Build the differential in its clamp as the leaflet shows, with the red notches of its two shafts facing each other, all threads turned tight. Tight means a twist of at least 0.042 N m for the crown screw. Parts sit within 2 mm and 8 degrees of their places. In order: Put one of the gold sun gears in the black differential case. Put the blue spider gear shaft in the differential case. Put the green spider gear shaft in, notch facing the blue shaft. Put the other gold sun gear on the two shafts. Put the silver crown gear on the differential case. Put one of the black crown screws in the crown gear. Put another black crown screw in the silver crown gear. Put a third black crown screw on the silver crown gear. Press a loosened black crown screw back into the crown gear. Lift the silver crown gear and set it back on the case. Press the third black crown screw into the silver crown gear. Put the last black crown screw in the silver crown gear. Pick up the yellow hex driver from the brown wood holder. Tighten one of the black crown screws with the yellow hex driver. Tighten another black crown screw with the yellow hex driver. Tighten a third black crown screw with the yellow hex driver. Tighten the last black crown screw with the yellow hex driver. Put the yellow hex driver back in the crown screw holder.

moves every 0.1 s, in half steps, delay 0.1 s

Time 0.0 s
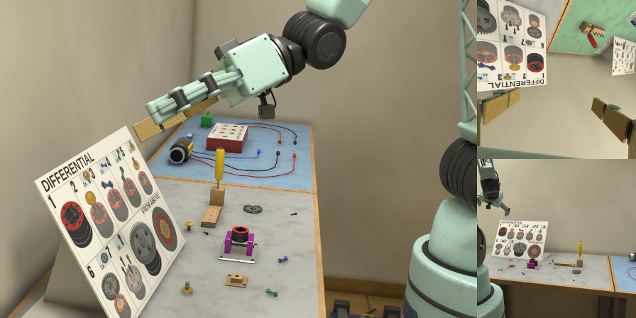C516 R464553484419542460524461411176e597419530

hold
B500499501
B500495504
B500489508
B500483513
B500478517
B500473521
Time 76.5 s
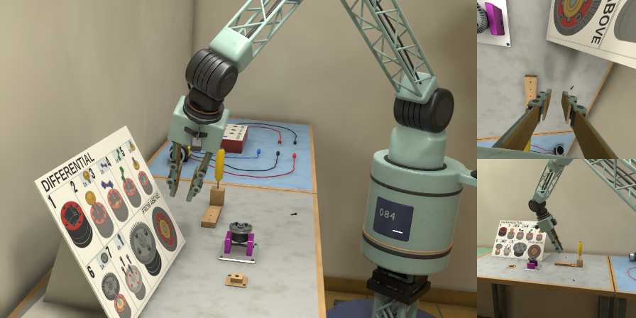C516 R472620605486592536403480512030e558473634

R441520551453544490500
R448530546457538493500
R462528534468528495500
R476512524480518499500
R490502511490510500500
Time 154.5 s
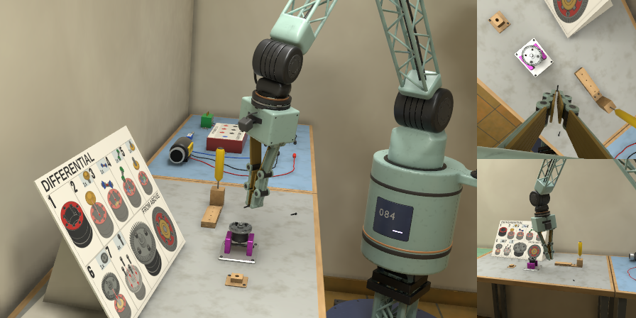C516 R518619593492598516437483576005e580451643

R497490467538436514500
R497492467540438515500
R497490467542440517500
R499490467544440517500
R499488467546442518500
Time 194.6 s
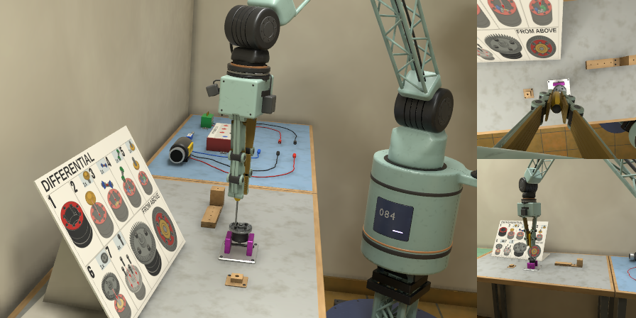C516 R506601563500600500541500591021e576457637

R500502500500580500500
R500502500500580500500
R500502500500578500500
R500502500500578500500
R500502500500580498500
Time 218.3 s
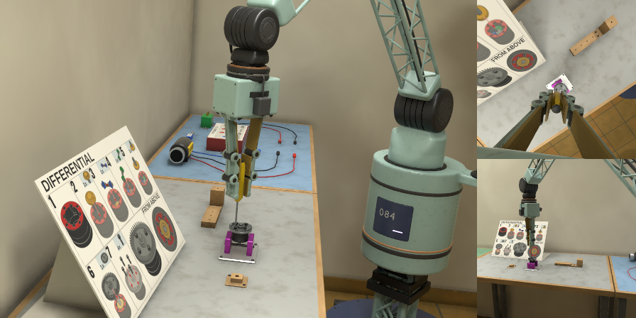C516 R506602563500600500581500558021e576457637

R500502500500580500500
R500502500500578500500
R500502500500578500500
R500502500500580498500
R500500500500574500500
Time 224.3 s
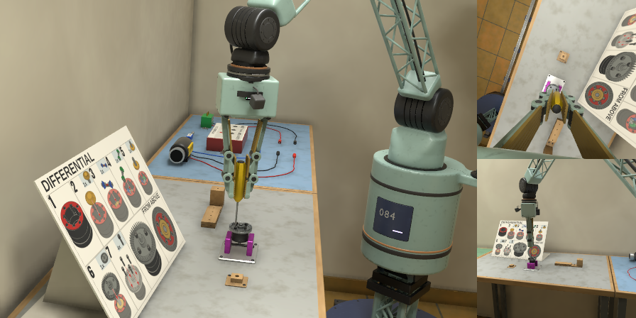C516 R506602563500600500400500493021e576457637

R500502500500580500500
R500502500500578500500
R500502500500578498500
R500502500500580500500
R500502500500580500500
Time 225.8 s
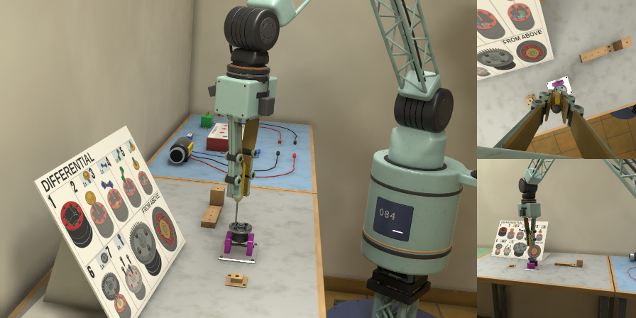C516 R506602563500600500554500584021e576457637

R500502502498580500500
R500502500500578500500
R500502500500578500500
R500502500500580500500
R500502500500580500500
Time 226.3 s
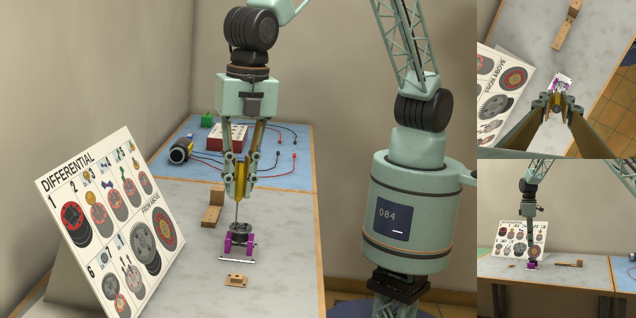C516 R506602563500600500599500516021e576457637

R500502500500580498500
R500500500500574500500
R500496500500544500500
R500492500500508500500
R500492500500468500500
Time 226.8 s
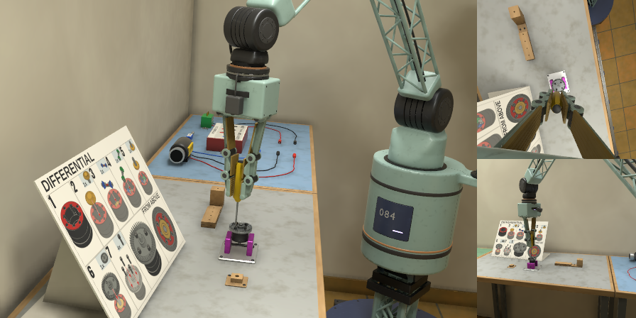C516 R506602563500600500589500454021e576457637

R500496500500436500500
R500500500500422500500
R500500500500420500500
R500498500500420500500
R500500500500420500500
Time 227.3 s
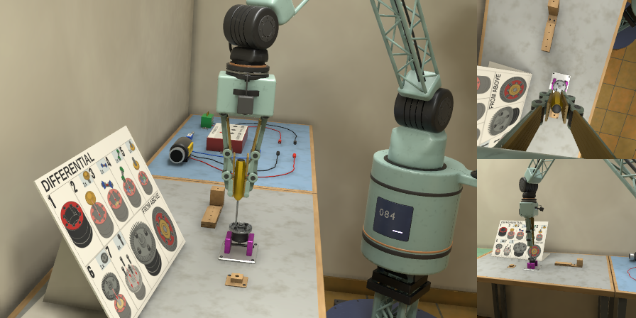C516 R506601563500600500600500506021e576457637

R500500500500420500500
R500502500500440500500
R500506500500472500500
R500508500
hold
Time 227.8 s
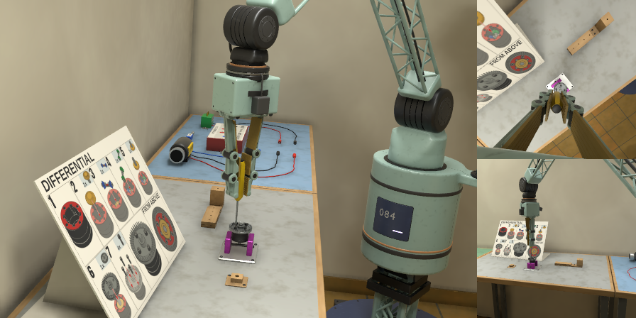C516 R506602563500600500580500561021e576457637

R500502500500500500500
hold
hold
R500502500500534500500
R500502500500568500500
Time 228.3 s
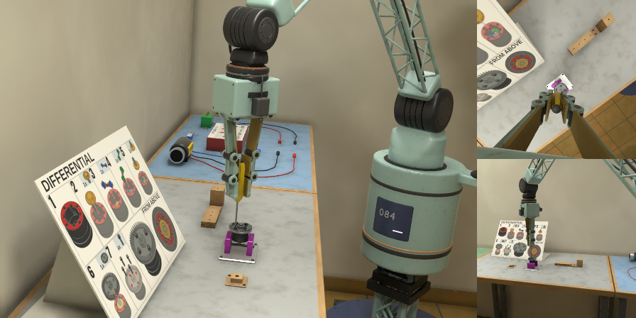C516 R506602563500600500579500561021e576457637

R500502500500576500500
R500502500500572500500
R500502500500570500500
R500502500500568500500
R500502500500568500500
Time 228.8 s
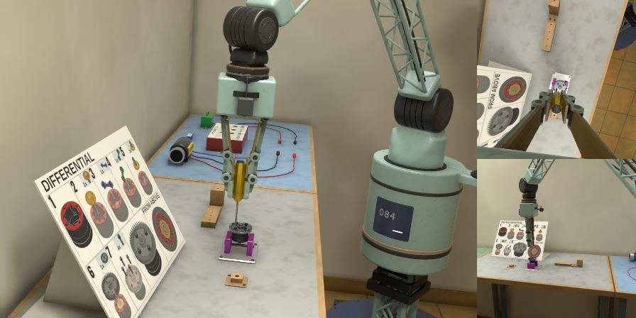C516 R506602563500600500600500493021e576457637

R500502500500568500500
R500502500500552500500
R500502500500524500500
hold
hold
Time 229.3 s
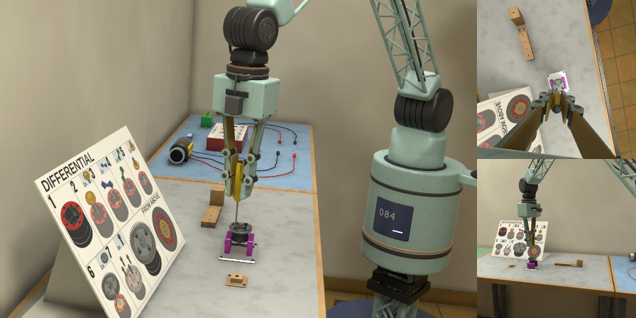C516 R506602563500600500588500453021e576457637

R500496500
R500490500
R500488500500496500500
R500488500500492500500
R500488500500490500500
R500488500500488500500
R500500500500488500500
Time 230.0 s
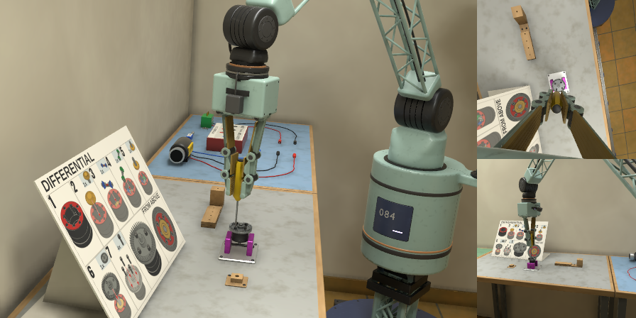C516 R506601563500600500590500457021e576457637

R500504500500490500500
R500500500500494500500
hold
hold
hold
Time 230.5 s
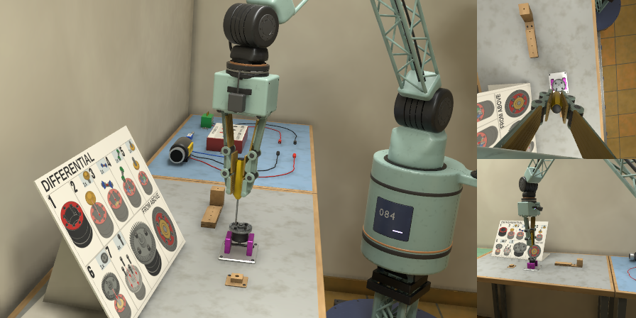C516 R506600563500600500593500464021e576457637

R500494500500466500500
R500488500500432500500
R502488500500422500500
R502496502500422500500
R505500505500420500500
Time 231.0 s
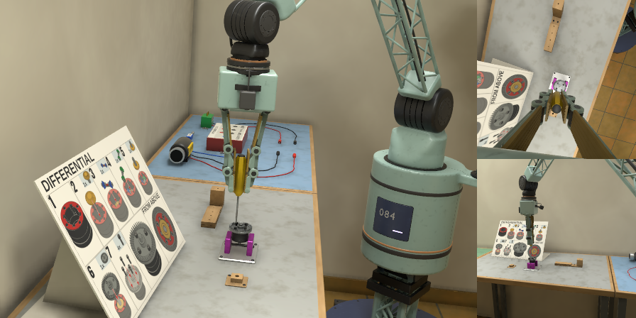C516 R507598563500600500599500511021e577456638

R507500507500418498500
R511498508500420498500
R513500510500420500500
R515500510500418500500
R513500510500418500500
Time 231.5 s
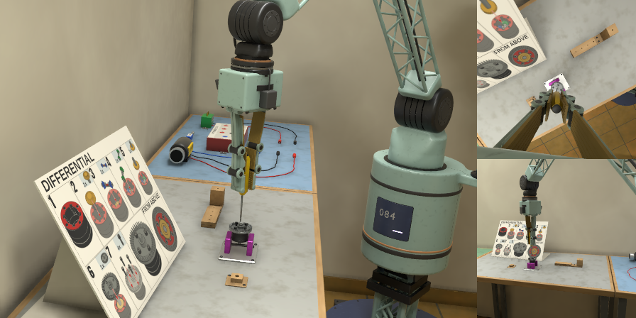C516 R509599565500600500563500578021e578454639

R513500510502420498500
R513498510502420500500
R509498508500418500500
R505500505500418500500
R504504503500420498500
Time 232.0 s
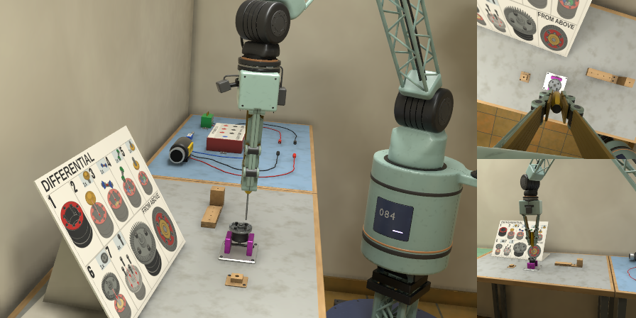C516 R512598568500600500489500599021e581452641

R502508500502420498500
R500508500500418500500
R500506500500418500500
R500500500500420500500
R500500500500420500500
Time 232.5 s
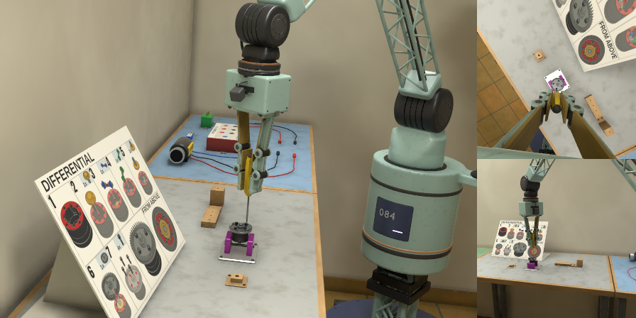C516 R512600568500600501422500563021e580452640

R500500500500418500500
R500500500498418500500
R500500500500420500500
R500498500500422500500
R500498500500422500500
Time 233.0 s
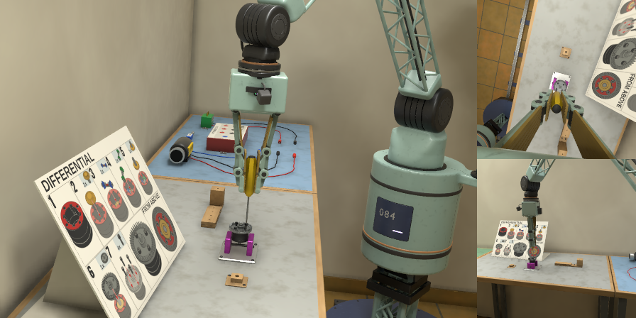C516 R512600568500600500400500498021e580452641

R500500500500422500500
R500500500500422500500
R500500500500422500500
R500500500500422500500
R500500500500422500500
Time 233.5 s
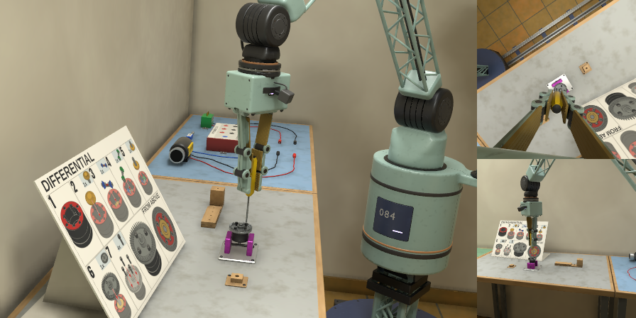C516 R512600568500600500428500430021e580452641

R500500500500422500500
R500498500498422500500
R500500500498422500500
R500500502500424500500
R500500500500424500500
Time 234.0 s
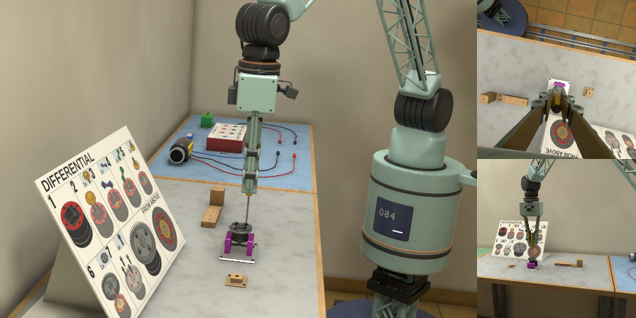C516 R512600568500600499502499400021e580452641

R500500500500422500500
R500500500500434500500
R500500500500464500500
hold
hold
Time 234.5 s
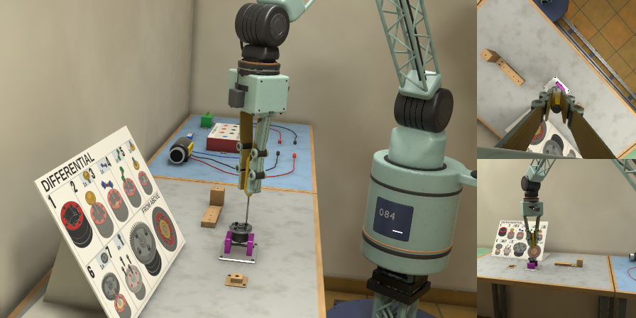C516 R512600568500600500553499415021e580452641

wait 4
R500502500
R500506500500504500500
R500506500500532500500
R500504500500562500500
R500502500500576500500
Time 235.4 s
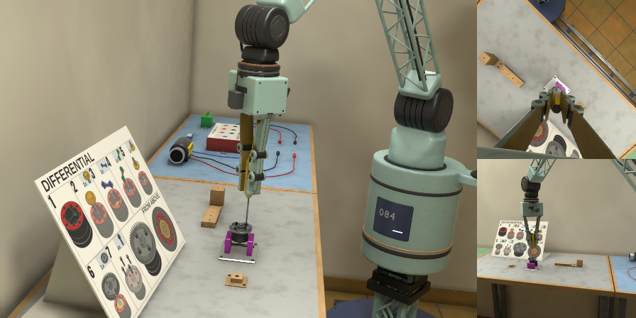C516 R512601568500600500544500410021e580452641

R500502500500580500500
R500502500500582500500
R500502500500582500500
R500502500500576500500
R500502500500546500500
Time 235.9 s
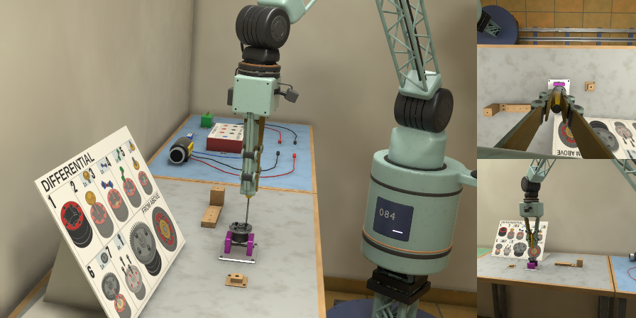C516 R512601568500600500477500403021e580452641

R500502500500516500500
hold
hold
R500502500502534500500
R500502500502568498500
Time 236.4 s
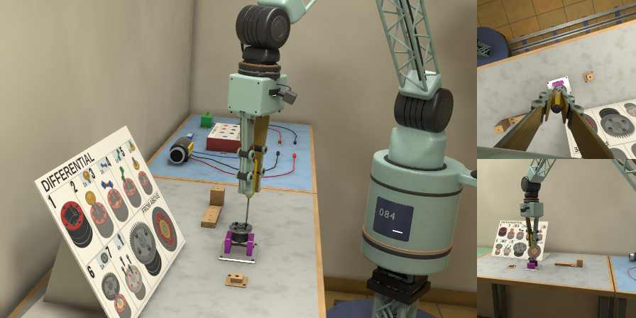C516 R512601568500600499450499414021e580452641

R500500500500580498500
R500500500500582500500
R500500500500582500500
R500500500500580500500
R500500500500580498500
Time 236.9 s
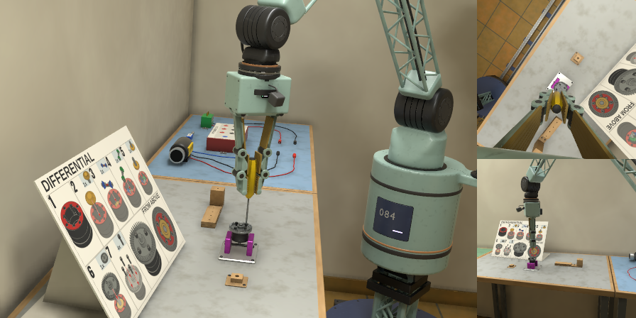C516 R512601568500600500405500469021e580452641

R500500500500580498500
R500500500500582500500
R500500500500582500500
R500500500500580500500
R500500500500580498500
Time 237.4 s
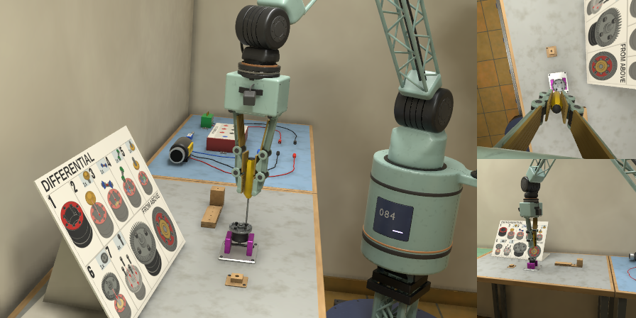C516 R512601568500600500407500538021e580452641

R500500500500582500500
R502500500500582500500
R500500500500580500500
R500500500500580498500
R500500500500582498500
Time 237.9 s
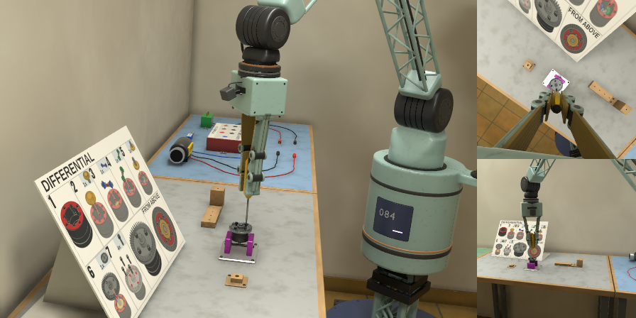C516 R512601568500600500467500595021e580452640

R500500500500582500500
R502500500500580500500
R500500500500580500500
R500500500498582500500
R500500500498582500500
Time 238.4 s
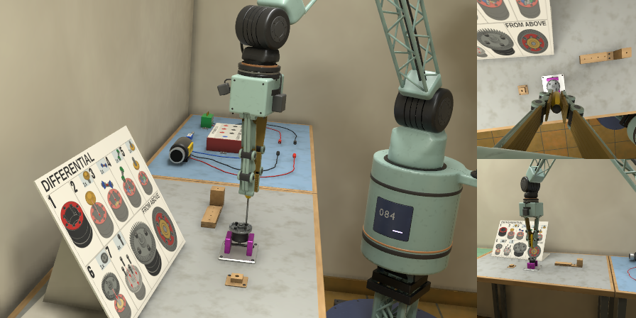C516 R512601568500600500536500593021e580453640

R500500500500580500500
R500500498500580500500
R500500500500582500500
R500500500498582500500
R500500500498580500500
